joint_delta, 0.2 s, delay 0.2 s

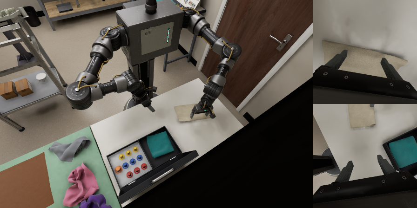R joints 85 47 -96 143 -64 -26 101, 389 -172 971, 24 38 -89, 96 -24 16, 72. L joints 87 10 -109 76 -70 1 139, 563 109 880, 0 0 -100, -31 -95 0, 100. Torso joints 790. Base. Camera 865 -448 1835, -46 30 -84, 49 87 5

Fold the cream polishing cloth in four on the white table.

L473499492481518484489500 B500500500
